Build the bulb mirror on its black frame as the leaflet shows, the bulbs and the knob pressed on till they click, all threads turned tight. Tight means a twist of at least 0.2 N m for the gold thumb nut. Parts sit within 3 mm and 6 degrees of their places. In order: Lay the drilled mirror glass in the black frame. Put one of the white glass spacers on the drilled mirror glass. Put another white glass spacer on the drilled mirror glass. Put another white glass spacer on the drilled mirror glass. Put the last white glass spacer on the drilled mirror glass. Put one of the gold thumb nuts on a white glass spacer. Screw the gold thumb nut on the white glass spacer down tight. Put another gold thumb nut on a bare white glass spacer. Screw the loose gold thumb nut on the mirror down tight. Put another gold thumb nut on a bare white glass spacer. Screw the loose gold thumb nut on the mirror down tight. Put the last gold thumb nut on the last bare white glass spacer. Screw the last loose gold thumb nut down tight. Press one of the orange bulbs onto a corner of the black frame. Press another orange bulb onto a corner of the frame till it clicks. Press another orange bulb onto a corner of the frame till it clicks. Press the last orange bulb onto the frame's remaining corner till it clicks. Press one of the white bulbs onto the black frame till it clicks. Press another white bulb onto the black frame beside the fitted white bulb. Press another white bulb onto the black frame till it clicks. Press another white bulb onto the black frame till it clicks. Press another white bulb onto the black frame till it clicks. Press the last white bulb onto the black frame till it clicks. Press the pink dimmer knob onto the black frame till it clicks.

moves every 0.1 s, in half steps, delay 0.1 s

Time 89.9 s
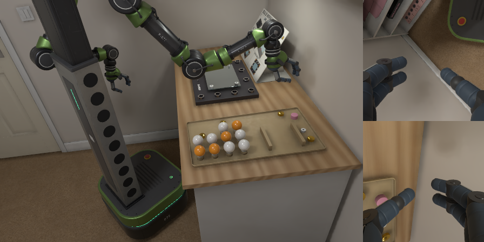C538 R605664515564577502572439533023t500479645i512519646m488519646e500634515 L388706609529592526430539440045t500532645i512469647m488470647e320624553

R513496452470470519500
R511496455472470521500
R511496451473468525500
R510494445471464529500
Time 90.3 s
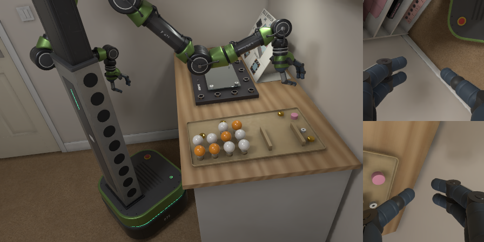C538 R607664507555583499570454554023t500479645i512519646m488519646e506629514 L388706609529592526430539440045t500532645i512469647m488470647e320624553

R508494429470450535500
R507494411466436544500
R503496395467422550500
R498496386470414554500
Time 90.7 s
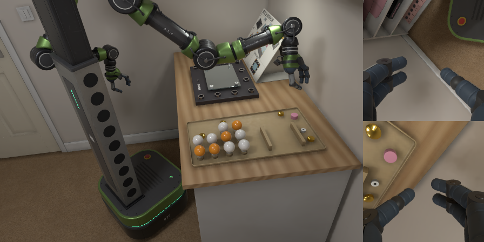C538 R608664498541591498561474575023t500479645i512519646m488519646e511624512 L388706609529592525430539440045t500532645i512469647m488470647e320624553

R491496382477410553500
R487494383485410548500
R487494397492420541500
R487494417497436532500
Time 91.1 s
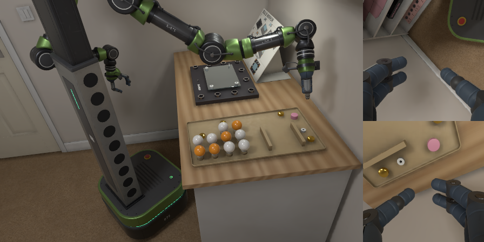C538 R608664480515599499523498597023t500479645i512519646m488519646e518616506 L388706609529592525430539440045t500532645i512469647m488470647e320624553

R490496445500458522500
hold
R495498488500490504500
hold
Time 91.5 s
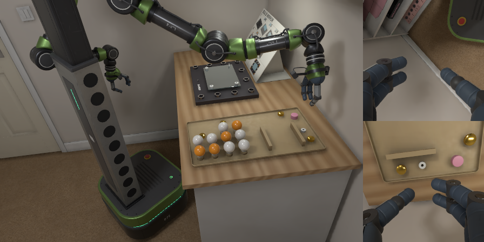C538 R606663469500600500495500600023t500479645i512519646m488519646e520612501 L388706609529592526430539440045t500532645i512469647m488470647e321624552

hold
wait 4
R496496500
hold
hold
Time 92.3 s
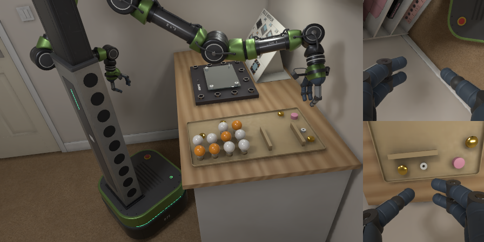C538 R606663469500600500493500600023t500479645i512519646m488519646e520613500 L388706609529592526430539440045t500532645i512469647m488470647e321624552

hold
R496500500 L498502500
R496508500e500512500 L498512500e498512502
R498524502e500528500 L498528500e498528502
R498542502e500544500 L498546500e500546500
R498558500e500554500 L498560500e500556502
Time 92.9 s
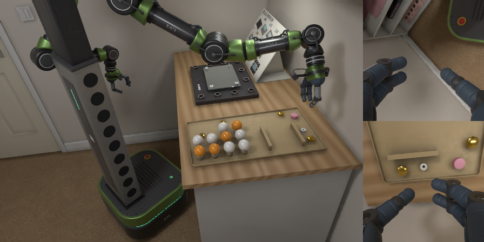C538 R606666469500600500493500600023t500479645i512519646m488519646e520616500 L388709609529592526430539440045t500532645i512469647m488470647e320627553

R498566500e500558500 L498568500e502560502
R498566500e500558500 L498568500e500560502
R496560500e500558500 L496562500e500558502
R496556500e500556500 L496558500e500558500
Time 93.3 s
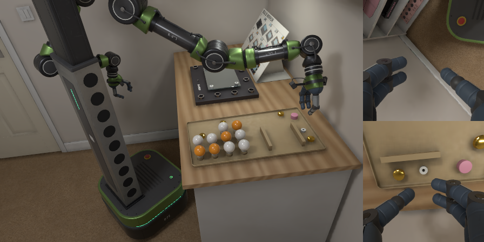C538 R606675469500600500493500600023t500479645i512519646m488519646e520623500 L388718609529592525430539440045t500532645i512469647m488470647e321634553

R496554500e500556500 L498556500e500556500
R498550500e500554500 L498554500e498556500
R498550500e502556500 L498554500e498556502
R498544500e502556500 L498546502e498556500
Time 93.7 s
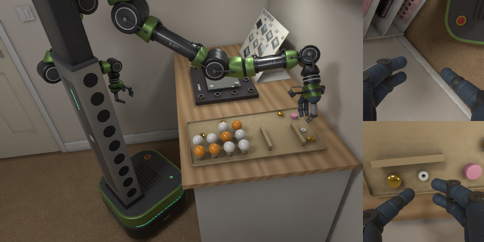C538 R606684469500600500493500600023t500479645i512519646m488519646e519632500 L388727609529592525430539440045t500532645i512469647m488470647e321643553

R498532500e502546500 L498534500e496546500
hold
hold
hold
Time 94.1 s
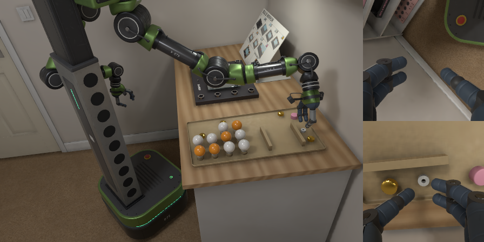C538 R606690469500600500493500600023t500479645i512519646m488519646e520640500 L388733609529592525430539440045t500532645i512469647m488470647e320651553

hold
R494520499
R492538497
R491550495
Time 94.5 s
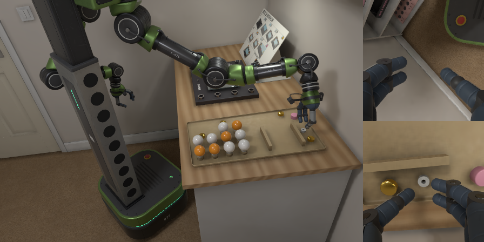C538 R605693469500600500493500600023t500479645i512519646m488519646e519641500 L388733609529592525430539440045t500532645i512469647m488470647e320651553

R494546497
R498530498
R498516500
hold
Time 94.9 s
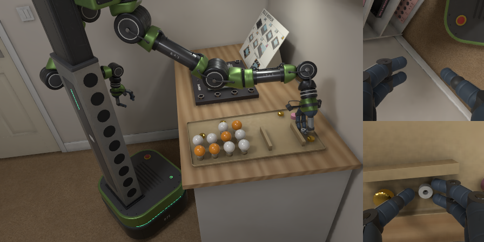C538 R605699468499600500493500600023t500480645i512519646m488519646e519641500 L388733609529592526430539440045t500532645i512469647m488470647e320651553

Rt500504500i500496500m500496500
Rm500495500
Ri500495500
R498502502500498500500t500505500i500495500m500495500
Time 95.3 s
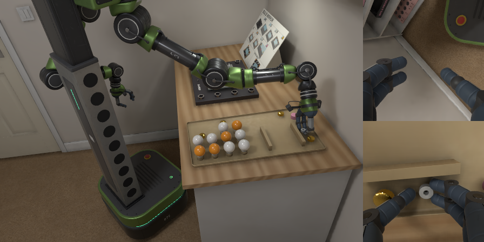C538 R605699468500600500494500600018t500481646i512516646m488516647e519641500 L388733609529592526430539440045t500532645i512469647m488470647e320651553

Rt500505500i500495500m500495500
Rt500505500i500495500m500495500
Rt500506500i500495500m500495500
Rt500501499i500495500m500499500
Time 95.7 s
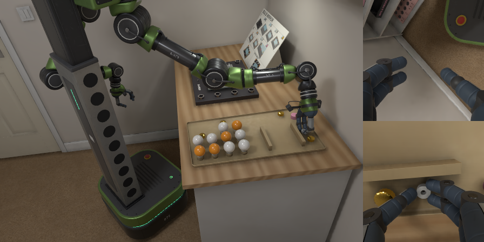C538 R605698468500600499493501600012t500483646i512511647m488512647e519641500 L388733609529592526430539440045t500532645i512469647m488470647e320651553

Rt500505498i500498499m500498499
hold
Rt500507498m500497499
R496502502i500498499
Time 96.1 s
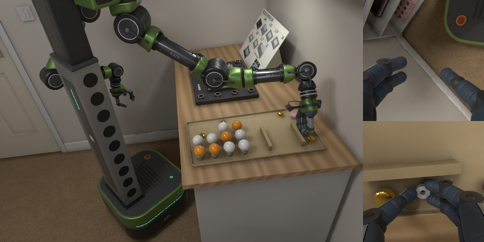C538 R605699468500600499493501600011t500483646i512510647m488511647e519641500 L388733609529592526430539440045t500532645i512469647m488470647e320651553

hold
hold
hold
R496500502
hold
hold
R498498502
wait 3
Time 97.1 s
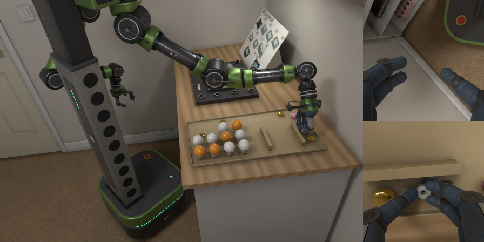C538 R605699468500600500493500600010t500484646i512511647m488511647e519641500 L388733609529592526430539440045t500532645i512469647m488470647e320651553

R498470502
R496442504
R492412515500498500500
R484402534500494500500
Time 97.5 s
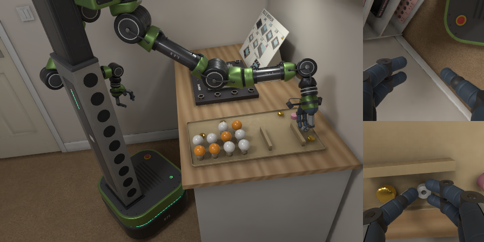C538 R605694469500600500493500600010t500484646i512511647m488511647e519641500 L388733609529592526430539440045t500532645i512469647m488470647e320651553

R469414568500486500500
R457434603500478500500t500504499i500496499m500496498
R446458633500470500500
R437476647500466500500
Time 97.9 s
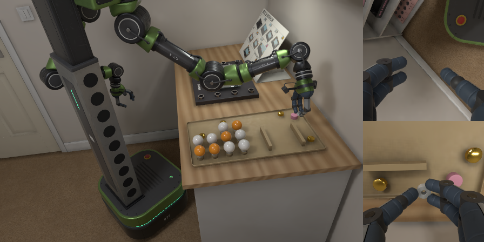C538 R600680482500600500483500598010t500484646i512511647m488511647e514648507 L388733609529592526430539440045t500532645i512469647m488470647e320651553

R434488656500464502500
R433496660500464502500
R431498662502464502500
R431498664502464502500
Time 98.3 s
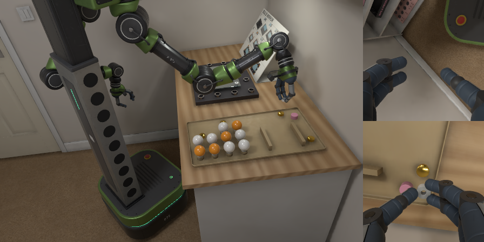C538 R590679507500600499464501593010t500484646i512511647m488511646e504657517 L388733609529592526430539440045t500532645i512469647m488470647e320651553

R431498664502464500500
R433498664500462500500
R433498662500462500500
R433498662500462502500 L498500500
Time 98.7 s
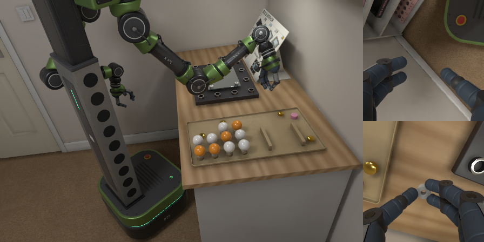C538 R581679529500600499448501586010t500484646i512511647m488511646e498662525 L388733609529592526430539440045t500532645i512469647m488470647e320651553

R431498662502464502500
R431500662502464502500
R433498662502464500500
R433498660502464500500
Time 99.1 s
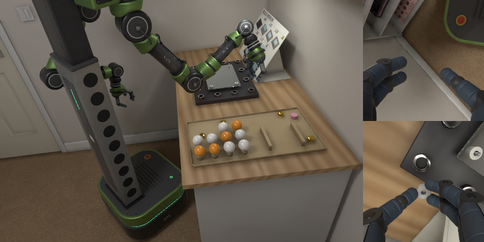C538 R571679555500600500432500573010t500484646i512511647m488511646e491664534 L388733609529592526430539440045t500532645i512469647m488470647e320651553

R433498660500464500500
R433498662500464500500
R433498662502464500500
R433498662502464500500
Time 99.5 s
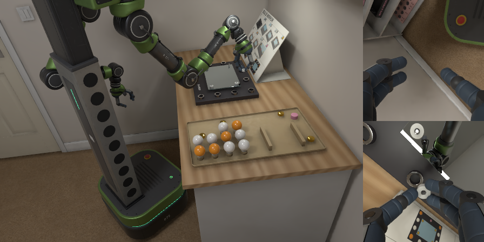C538 R559679584500600499418501557010t500484646i512511647m488511646e485663546 L388733610529592525430539440045t500532645i512469647m488470647e320651553

R434498656502464502500
R437502647500466502500
R448510620502472500500
R461520589502480500500
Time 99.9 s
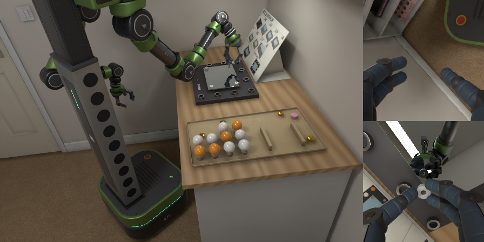C538 R551679605500600499409500542010t500484646i512511647m488511646e483661554 L388733610529592525430539440045t500532645i512469647m488470647e320651553

R475518553502488500500
hold
hold
hold
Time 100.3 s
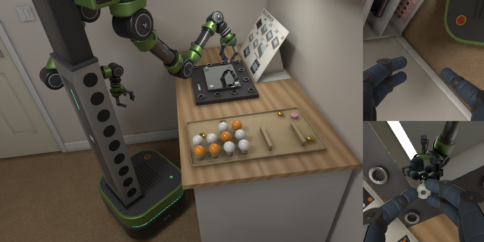C538 R547682614500600500407500536010t500484646i512511647m488511646e481659558 L388733610529592525430539440045t500532645i512469647m488470647e320651553

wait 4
R500500496
R502500496
hold
hold
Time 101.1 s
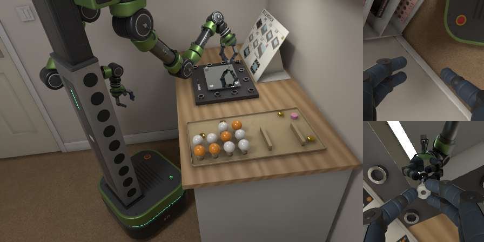C538 R547682614500600500407500536010t500484646i512511647m488511646e481659558 L388733610529592525430539440045t500532645i512469647m488470647e320651553

hold
hold
R500502500
R502506500
R502512500
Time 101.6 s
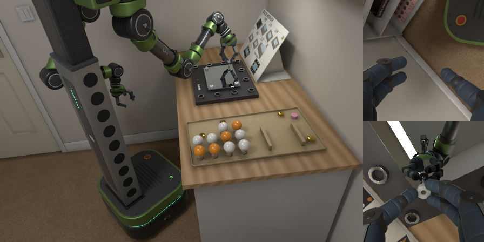C538 R547683614500600500407500536010t500484646i512511647m488511646e481659558 L388733610529592525430539440045t500532645i512469647m488470647e320651553

R500514500
R500514498
R498514498
R498514498
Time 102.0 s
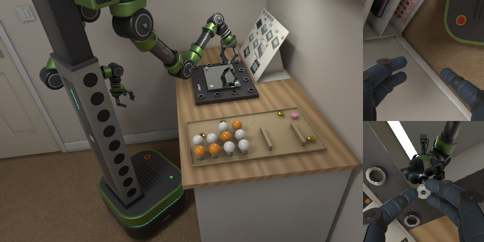C538 R548685614500600500407500536010t500484646i512511647m488511646e480660558 L388733610529592525430539440045t500532645i512469647m488470647e320651553

R498514498
R500514498
R500514498
R500512498
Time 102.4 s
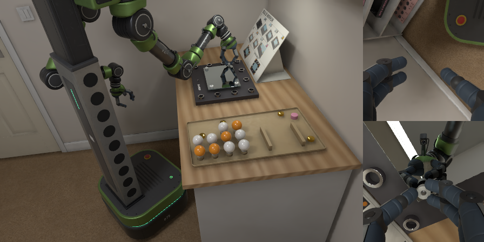C538 R548687614500600500407500536010t500484646i512510647m488511646e480660557 L388733610529592525430539440045t500532645i512469647m488470647e320651553

hold
hold
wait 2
R498500498
R498504498
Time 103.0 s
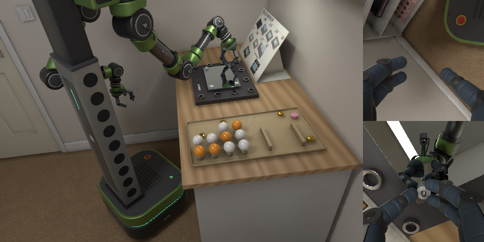C538 R548689614500600500407500536010t500484646i512510647m488511646e480660557 L388733610529592525430539440045t500532645i512469647m488470647e320651553

R498506498
hold
hold
R500498498
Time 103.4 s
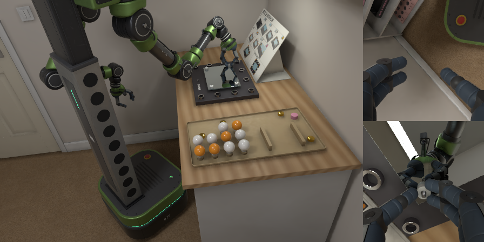C538 R548689614500600500407500536010t500484646i512510647m488511646e480660557 L388733610530592525430539440045t500532645i512469647m488470647e320651553

hold
hold
hold
hold
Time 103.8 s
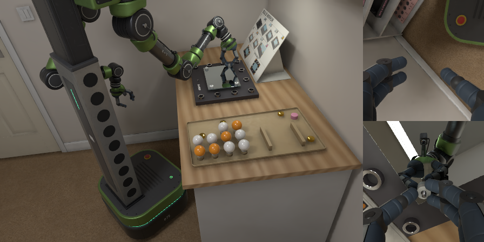C538 R548689614500600500407500536010t500484646i512510647m488511646e480660557 L388734610529592525430539440045t500532645i512469647m488470647e320651553

hold
R498500498t500502499i500498499m500499500
Rt500501500i500500501m500499500
Rt500498500i500502500m500502500
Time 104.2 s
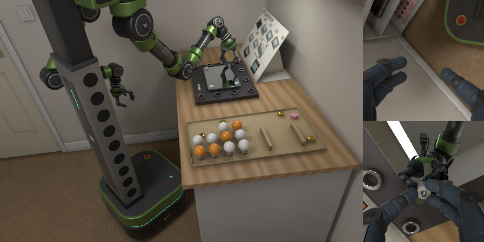C538 R548689614500600500407500536010t500484646i512510647m488512647e480660557 L388733610529592525430539440045t500532645i512469647m488470647e320651553

Rt500497500i500503500m500503500
Rt500496500i500504500m500504500
Rt500492500i500510500m500509500
Rt500491500i500510500
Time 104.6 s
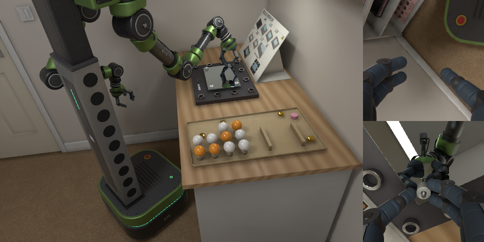C538 R548689614500600500407500536018t500480646i512515647m488516647e480660557 L388733610529592525430539440045t500532645i512469647m488470647e320651553

Rt500492500i500509500
hold
Rt500502500i500503500
R502486496m500501500
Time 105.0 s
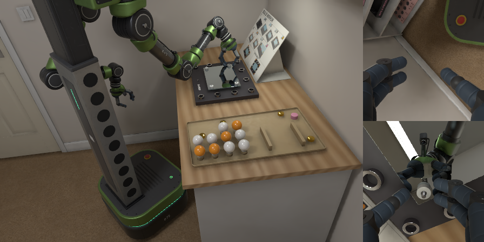C538 R548689614500600500407500536032t500473646i512522647m488521647e480660557 L388733610529592525430539440045t500532645i512469647m488470647e320651553

R503464488500502500500t500504500
R514452460500508500500t500501500m500502500
R528456421500514500500
R544470381500522500500m500501500
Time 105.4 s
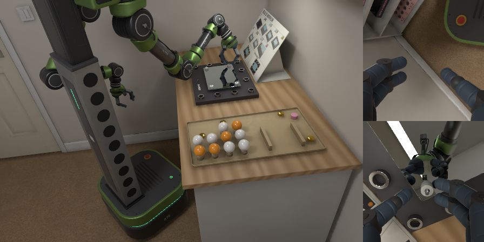C538 R549684611500600500407500538030t500476646i512523647m488523647e481660557 L388733610529592525430539440045t500532645i512469647m488470647e320651553

R555484351500528500500
R559494335500530500500
R562498328500532500500
R562500326500532500500
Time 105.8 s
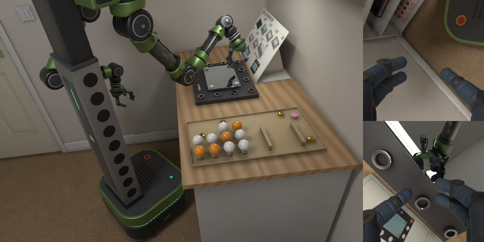C538 R557682589500600500414500551031t500476646i512523647m488523647e483663548 L388733609530592525430539440045t500532645i512469647m488470647e320651553

R562498326500532500500
R562500326498532500500
R562498326498532500500
R562500326498532500500
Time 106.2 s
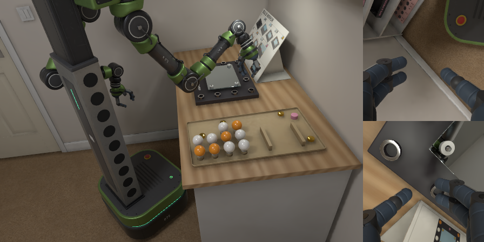C538 R568682562500600501424499565031t500476646i512523647m488523647e487666537 L388733609529592525430539440045t500532645i512469647m488470647e320651553

R560500327500532500500
R560500327500532500500
R562498326498534498500
R562498328498534498500
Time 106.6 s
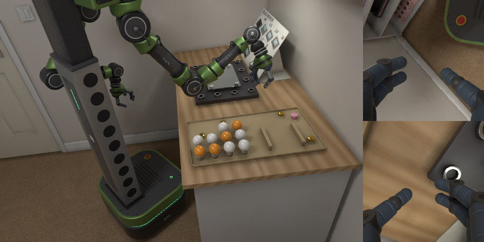C538 R579682531499600501438499579031t500476646i512523647m488523647e494664525 L388733609529592525430539440045t500532645i512469647m488470647e320651553

R562500328498532500500
R562500328500532500500
R560500327500532500500
R560498327498532498500
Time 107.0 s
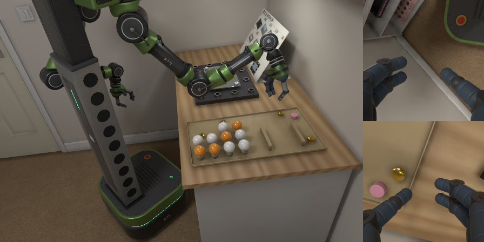C538 R588682508499600501451498587031t500476646i512523647m488523647e500661518 L388733609529592525430539440045t500532645i512469647m488470647e320651553

R560498327498532498500
R560498329498532498500
R560500329498532498500
R557506339498530498500
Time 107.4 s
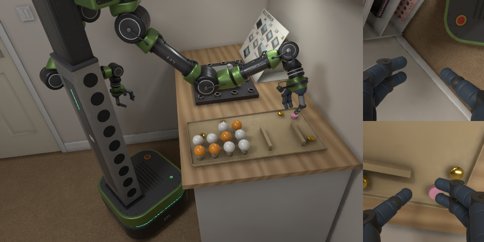C538 R598683481499600501467499594031t500476646i512523647m488523647e509653507 L388733609529592526430539440045t500532645i512469647m488470647e320651553

R551518352498528498500
R540530381500524498500
R527544417500516498500
R517542450500510498500
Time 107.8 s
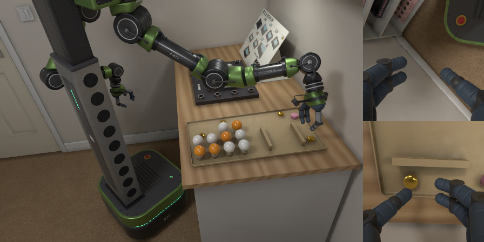C538 R606686458499600501481499598031t500476646i512523647m488523647e519640496 L388733609529592526430539440045t500532645i512469647m488470647e320651553

R508530477
hold
hold
hold
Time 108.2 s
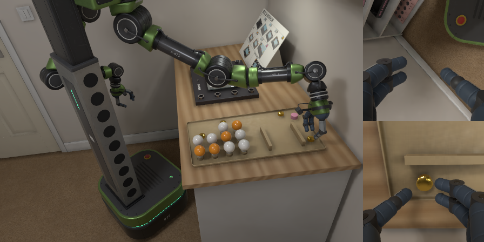C538 R608691454499600501484499599031t500476646i512523647m488523647e522635492 L388733609529592526430539440045t500532645i512469647m488470647e320651552

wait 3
R498496502
hold
hold
R494514503498500500500
R492532501498500498500
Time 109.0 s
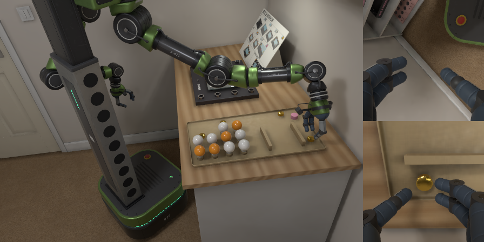C538 R608691454499600501484499599031t500476646i512523647m488523647e522635492 L388733609529592526430539440045t500532645i512469647m488470647e320651553

R492542501
R494538501
R496524500
hold
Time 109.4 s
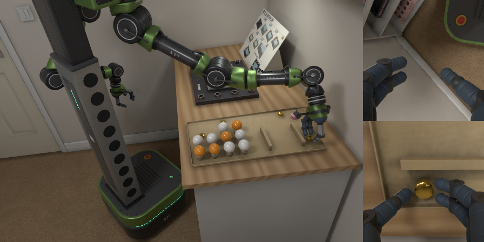C538 R607696454500600500484500599031t500476646i512523647m488523647e521636493 L388733609529592526430539440045t500532645i512469647m488470647e320651553

hold
R498500500t500505500i500495500m500495500
Rt500506500
Rt500506500i500494500m500495500
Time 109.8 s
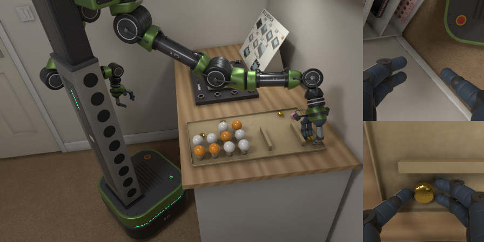C538 R607698454500600500484500599029t500476646i512523647m488523647e521636493 L388733609529592526430539440045t500532645i512469647m488470647e320651553

Rt500506500i500494500m500494500
Rt500501500i500494500m500499500
Rt500503499i500498499m500498499
Rt500507497i500496498m500495498
